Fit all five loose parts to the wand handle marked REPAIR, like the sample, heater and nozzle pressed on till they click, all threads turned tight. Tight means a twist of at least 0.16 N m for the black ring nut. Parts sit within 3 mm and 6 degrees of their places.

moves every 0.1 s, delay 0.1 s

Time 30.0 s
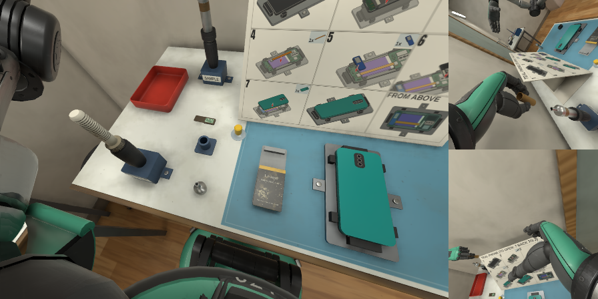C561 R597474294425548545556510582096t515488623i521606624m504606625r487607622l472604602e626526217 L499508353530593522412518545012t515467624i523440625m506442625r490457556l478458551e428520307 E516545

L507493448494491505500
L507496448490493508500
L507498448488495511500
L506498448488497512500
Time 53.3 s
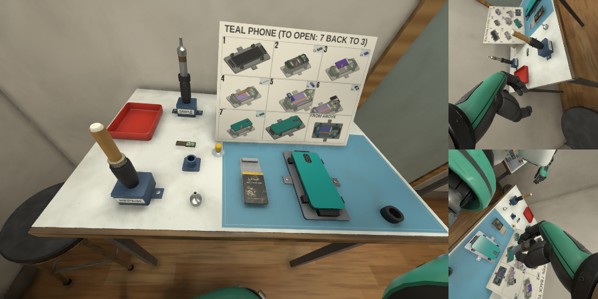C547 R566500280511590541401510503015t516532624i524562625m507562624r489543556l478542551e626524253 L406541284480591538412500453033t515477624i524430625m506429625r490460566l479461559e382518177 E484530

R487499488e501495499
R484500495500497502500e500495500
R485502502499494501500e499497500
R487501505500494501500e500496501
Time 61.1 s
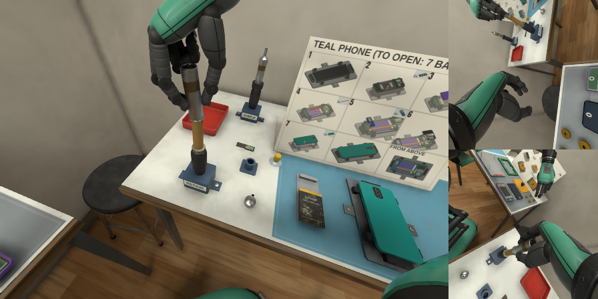C547 R492529301509600500402509481015t515532624i523562625m507563625r489543556l478542551e590504292 L406542285480591538412500453033t515477624i524430625m506429625r490460566l479461559e382519178 E484530

R501502500
R503501500500500502500
R504501500499500505500
R504502500499500507500
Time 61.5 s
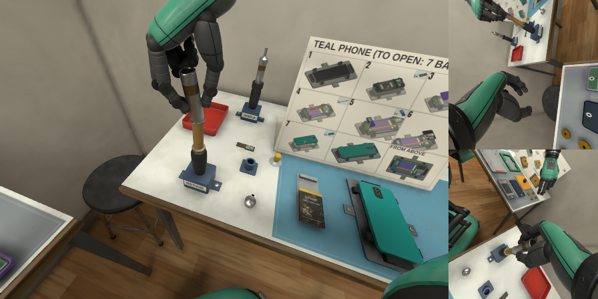C547 R492530301511599501402511481015t515532624i523562625m507563625r489543556l478542551e588503293 L406542285480591538412501453033t515477624i524430625m506429625r490460566l479461559e382519178 E484530

R503502500499500507500
R502503500499500507500
R501503500498500506500
R501501500499500504500
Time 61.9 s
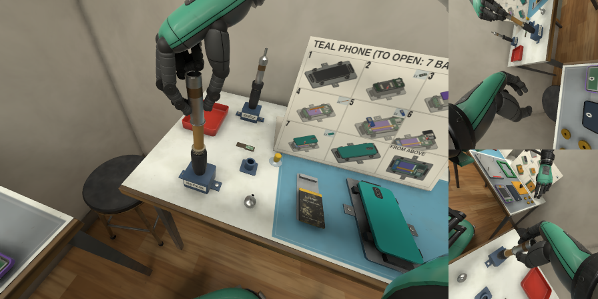C547 R493531301502600499402501481015t515532624i523562625m507563625r489543556l478542551e593507291 L406542285480591538412501453033t515477624i524430625m506429625r490460566l479461559e382519178 E484530

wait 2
R500500500
hold
R500500500
hold
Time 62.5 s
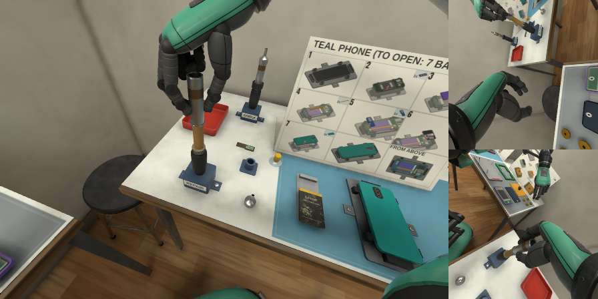C547 R493532302499600498402499481015t515532624i523562625m507563625r489543556l478542551e595508291 L406542285480591538412501453033t515477624i524430625m506429625r490460566l479461559e382519178 E484530

R500503499
R501509500
R501517500e504500497
R501522500
R500523500
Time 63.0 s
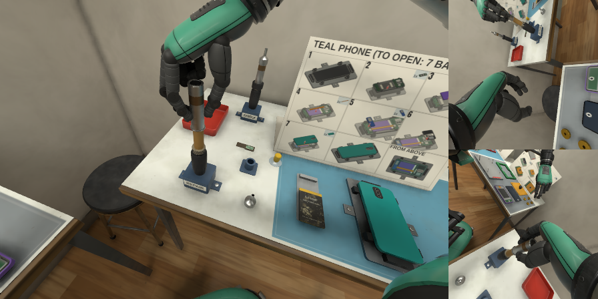C547 R493535302499600498402499481015t515532624i523562625m507563625r489543556l478542551e595508290 L406542285480591538412501453033t515477624i524430625m506429625r490460566l479461559e382519178 E484530

R500522500
R500518500e504502498
R500513500e504498497
R500507500e502498498
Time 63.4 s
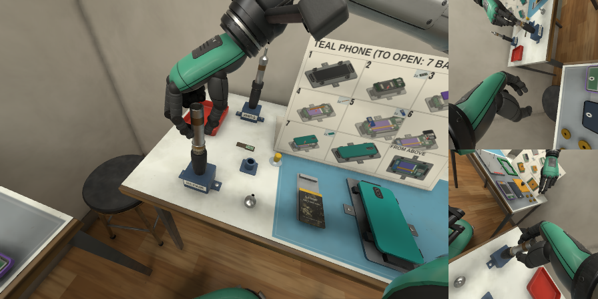C547 R493544301499600498402499481015t515532624i523562625m507563625r489543556l478542551e597510290 L406542284480591538412501453033t515477624i524430625m506429625r490460566l479461559e382519178 E484530

Re501499499
Rt500510497i499494498
hold
hold
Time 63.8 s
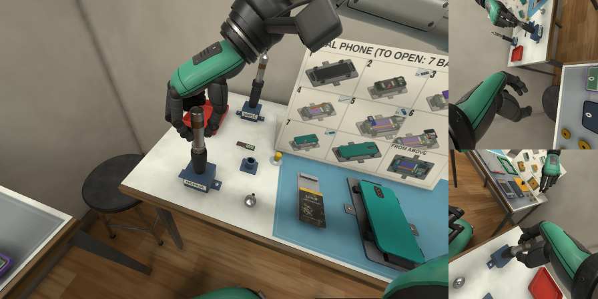C547 R493545301499600498402499482015t515532624i523562625m507563625r489543556l478542551e598509289 L406542284480591538412500453033t515477624i524430625m506429625r490460566l479461559e382519178 E484530

hold
Rt501505499i500497500m500498500
Rt501500500i500500501m500499500
R500499500t500499500i500501500m500501500
Rt500498500i500502500m500502500
R500498499t500498500i500502499m500503500
R501497499t500497500i500503500m500503500
R501495499t500491500i500508500m500508500r500499504l501498502
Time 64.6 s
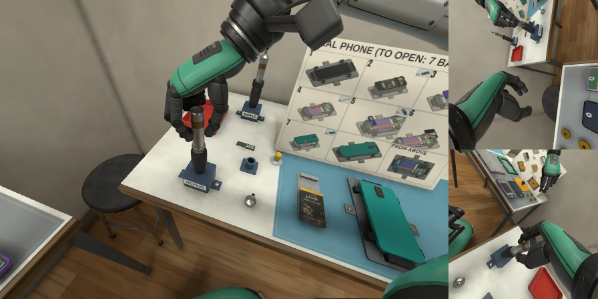C547 R493545301499600498402499482020t515530624i523565625m507565625r489543556l478542551e597508289 L406542284480591538412501453033t515477624i524430625m506429625r490460566l479461559e382519178 E484530

R500493500t500486500i500513500m500513500r500499503l501498503
R500488500m500510500r500498507l501498506
R500485500r500499504l500500504
R500489500l500500503
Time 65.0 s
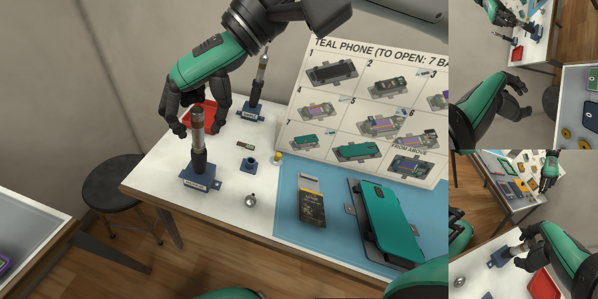C547 R493542301499600498402499482044t515518624i523576625m507577625r490541560l479540554e597507289 L406542284480591538412500453033t515477624i524430625m506429625r490460566l479461559e382519178 E484530

Rr500500502l500500502
hold
Rr500500502l500500502
Rr500500502
R500497499l501500501e500495498 L500497499e500496499
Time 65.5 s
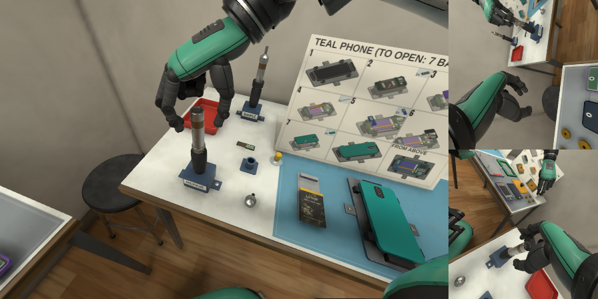C547 R493539301499600498402499482048t515515624i523578625m507578625r490541564l478539558e597506288 L406542284480591538412501453033t515477624i524430625m506429625r490460566l479461559e382519178 E484530

R500491498e501483494 L500491499e500490498
R500483498e501470489 L501484498501500500500e500483497
R501477498501500501500e500461486 L501478498e500478497
R501473498e500459486 L500473498e499478499
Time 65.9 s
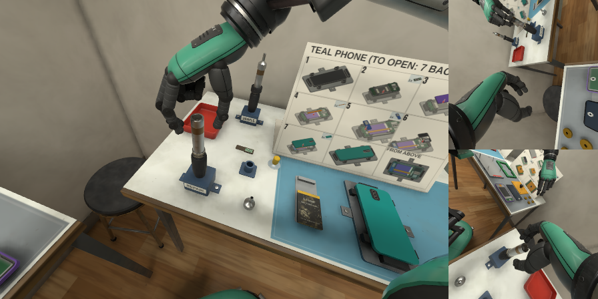C546 R493540303499600498402499481048t515515624i523578625m507578625r490541566l479539559e596505288 L405543286480590538412501453033t515477624i524430625m506429625r490460566l479461559e381520179 E484530

R501469499e498459486 L500469499e498478502
R500474500e497465490 L500473500e498480502
R500477500e497468491 L500477500e499481501
R500480500e498472493 L500479500e499482500
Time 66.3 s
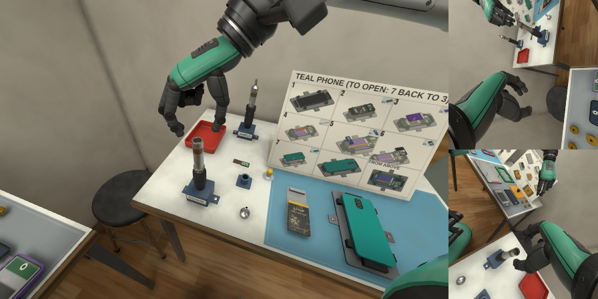C542 R491541308498600499402498481048t515515624i523578625m507578625r490541566l479539559e594501289 L404544290480590538412501452033t515477624i524430625m506429625r490460566l479461559e379524184 E484530

R500479500e497471493 L501480500e499482501
R500477501e497470493 L500477500e499481501
R500478500e497470493 L500478500e500480501
R500478500e497471494 L500478500e500481501
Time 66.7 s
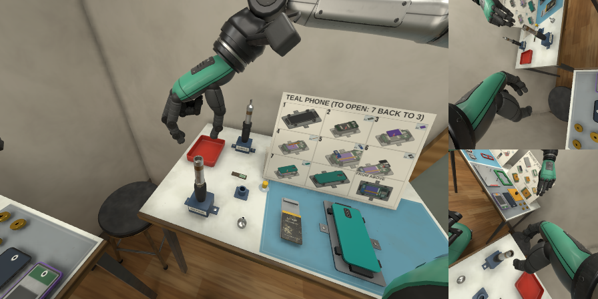C540 R489544313498600499402498481048t515515624i523578625m507578625r490541566l479539559e592501291 L402547295480590538412501452033t515477624i524430625m506429625r490460566l479461559e378528190 E484530

R500478500e497472494 L500479501e500482502
R500478501e497473495 L500478501e500483503
R500480501e497475495 L500481501e500484503
R500483501499500500500e497478496 L500484501e500486503
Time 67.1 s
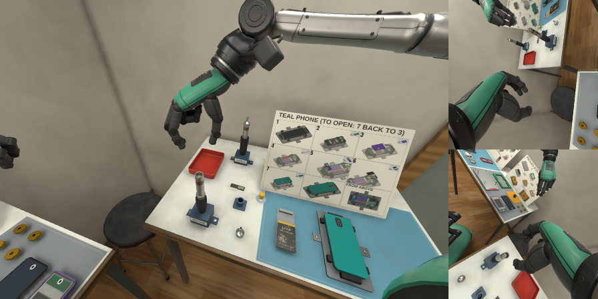C537 R488547318499600499402498481048t515515624i523578625m507578625r490541566l479539559e589501294 L401549300480590538412501452033t515477624i524430625m506429625r490460566l479461559e376532195 E484530

R500488501e497481498 L500488501499500500500e500487502
Re498487499 Le500491501
hold
hold
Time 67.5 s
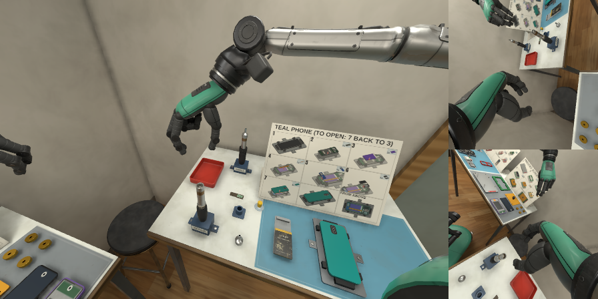C535 R487550322499600498402498481048t515515624i523578625m507578625r490541566l479539559e587502296 L400553304480591537412501452033t515477624i524430625m506429625r490460566l479461559e376536199 E484530

hold
hold
hold
E496505
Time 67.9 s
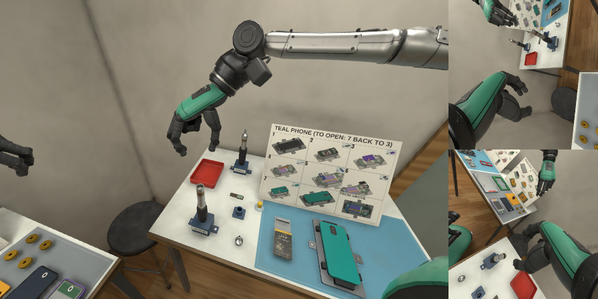C535 R487551322499600498402498481048t515515624i523578625m507578625r490541566l479539559e587502296 L400553304480591537412501452033t515477624i524430625m506429625r490460566l479461559e376536199 E484530

R500499500 E480526
E458554
E441577
E439580
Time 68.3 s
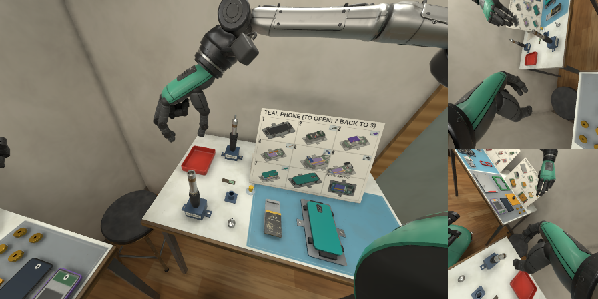C542 R478548321499600498404498472048t515515624i523578625m507578625r490541566l479539559e581500304 L393550296477591535417501444033t515477624i524430625m506429625r490460566l479461559e378533189 E479537

E456559
hold
hold
hold
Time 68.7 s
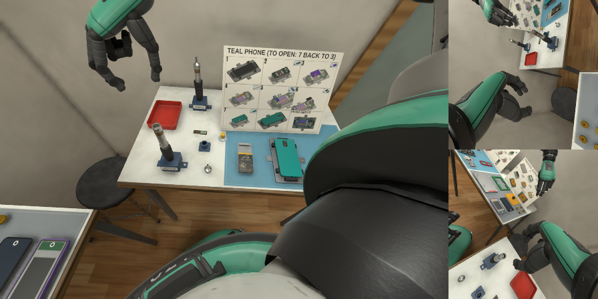C555 R461543319499600498411498455048t515515624i523578625m507578625r490541566l479539559e565495321 L382546278471591531429501430033t515477624i524430625m506429625r490460566l479461559e387528171 E468551

hold
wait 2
R510504499501501498500
R521510498503503496500
R534516498502505494500
